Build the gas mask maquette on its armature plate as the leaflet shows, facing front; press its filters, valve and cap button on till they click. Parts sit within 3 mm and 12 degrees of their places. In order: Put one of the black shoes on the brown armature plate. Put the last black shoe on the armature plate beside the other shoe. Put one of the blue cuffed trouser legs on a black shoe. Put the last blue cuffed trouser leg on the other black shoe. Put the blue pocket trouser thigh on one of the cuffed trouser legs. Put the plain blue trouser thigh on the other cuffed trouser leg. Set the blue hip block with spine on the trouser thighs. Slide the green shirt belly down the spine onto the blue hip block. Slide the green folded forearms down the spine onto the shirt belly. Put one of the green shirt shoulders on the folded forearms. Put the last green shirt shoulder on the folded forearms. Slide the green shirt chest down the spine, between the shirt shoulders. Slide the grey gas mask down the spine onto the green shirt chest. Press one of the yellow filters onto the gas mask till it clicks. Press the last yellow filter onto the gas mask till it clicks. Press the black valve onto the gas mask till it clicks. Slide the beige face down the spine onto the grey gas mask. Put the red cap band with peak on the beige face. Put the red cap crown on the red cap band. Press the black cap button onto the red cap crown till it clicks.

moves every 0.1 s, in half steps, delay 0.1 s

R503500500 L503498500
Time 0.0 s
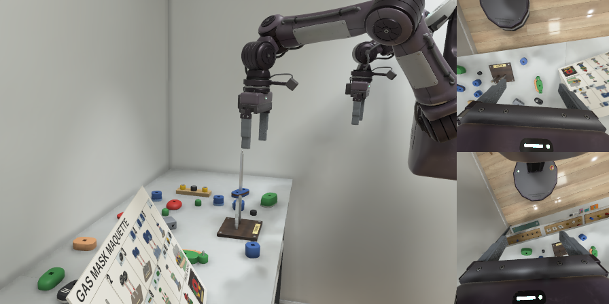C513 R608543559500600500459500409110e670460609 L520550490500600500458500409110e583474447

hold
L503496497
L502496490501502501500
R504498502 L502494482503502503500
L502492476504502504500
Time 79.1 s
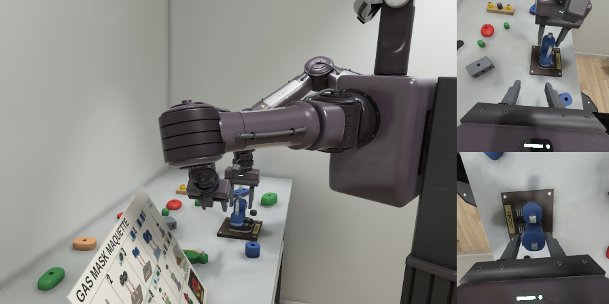C513 R515617552499600501402499519053e577505568 L495603513514574565598499479051e489528396

hold
hold
R504472510 L524508491493488501512
R506448524 L552520479486478499500
R512442551500502500500 L573530470480468499500
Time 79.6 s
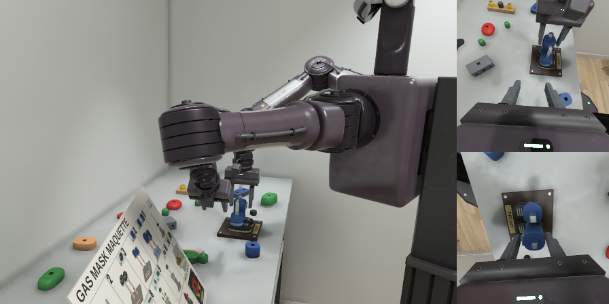C513 R515615553499600501402499519053e578504568 L496604512512576564598499483051e489528396

R517448577500508500481 L583534464479462501500
R516454594501530504500e540496531 L583536464480462502500
R512458598503554506500e541512538 L576534468482464501500e466510572
R511462591503564506500e534512531 L562534473487470501500e469510578
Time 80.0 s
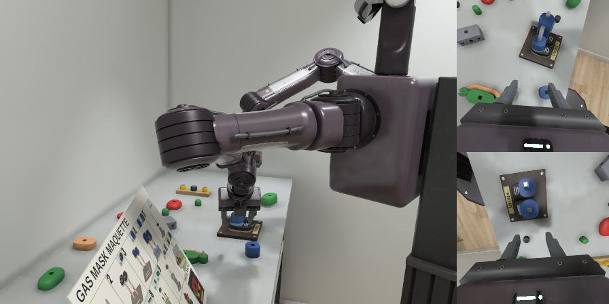C513 R518603568498600502404498529053e587499573 L513611505497584553600498509063e487530401

R508466582503566509500 L546536479491476503500e476518571
R507466572503566509500 L526538487493486501500
R506466568501566510500 L510532493
R506468568501566510500 L502518496
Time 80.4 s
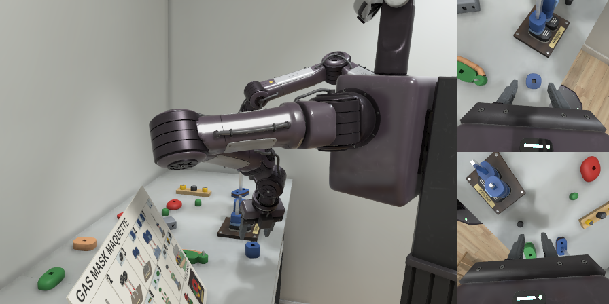C513 R519595587494600505430492571034e594500579 L523619500487588545596500527063e481534415

R506468568500566511500 L501506499
R505468567500566511500
R505468567498566513500
R505468567498566513500
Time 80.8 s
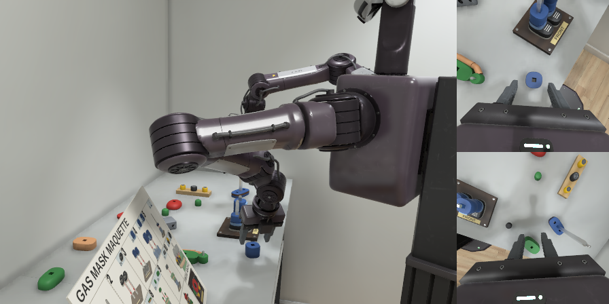C513 R520589602489599509475489596034e599501582 L523622500487589545596500527063e482535415

R505468567497564514500 L501498499
R506470563497562514500e503500500
R506472560497558514500
R505474553495552513500
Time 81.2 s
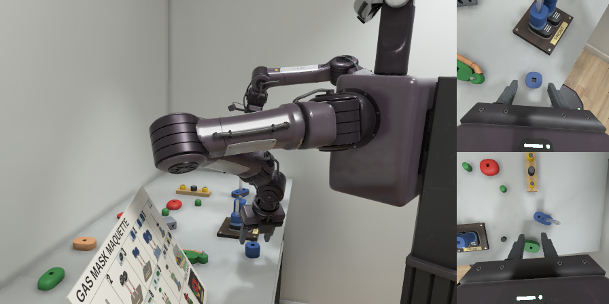C513 R521582617484598513525492596034e602502584 L523622500487589545596500527063e482535415

R505480547495546513500
R503490538497538511500
R503502530498530507500
R504516516498516504500
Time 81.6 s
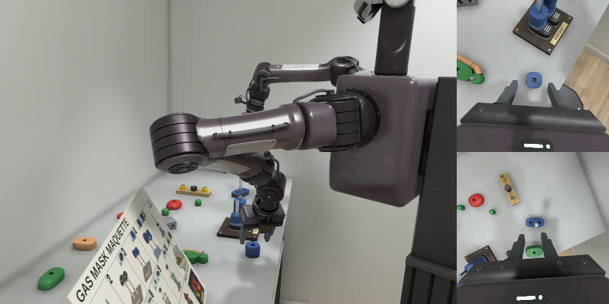C513 R521578627480597515558499582034e602504584 L523622500487588545596500527063e482535415

R501524504
R501518499
hold
hold
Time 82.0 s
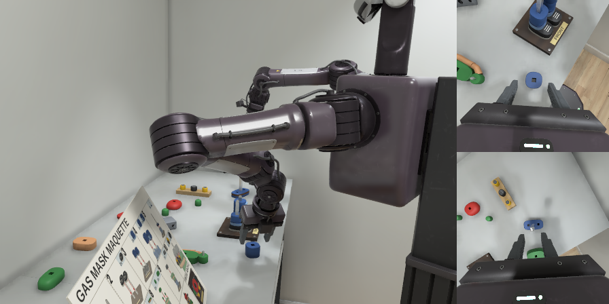C513 R521582630480597516563500577034e602506585 L523622500487589545596500527063e482535415

hold
R503498497500502500500
hold
hold
hold
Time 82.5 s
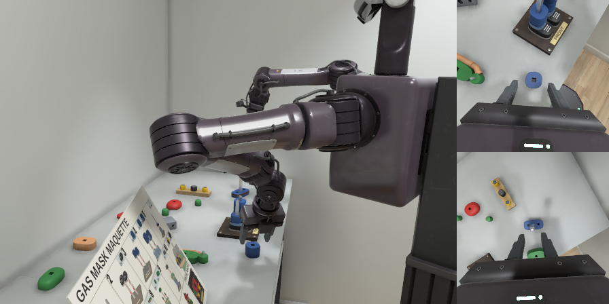C513 R521582630480597516564500577034e602506585 L523622500487589545596500527063e482535415

L500522508
L499544517
L499544520503500500500
L498534515503500500460
